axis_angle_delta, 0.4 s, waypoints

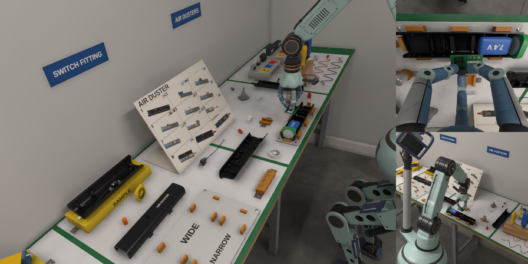R 363 147 889, -3 2 -100, 27 96 1, 15, tips 0 -16 146, 16 9 146, -11 6 147. Base. Camera -186 1091 1498, 65 -52 -55, -68 -72 -12

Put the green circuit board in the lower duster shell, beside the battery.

position: -2.6 -1.3 -2.5; rotation: 0.15 0.84 0.52 1.1; gripper: 0.0; thumb: 0.0 0.9 -0.4; index: -1.3 -0.8 -0.7; middle: 1.3 -0.8 -0.9
base: 0.0 0.0 0.0
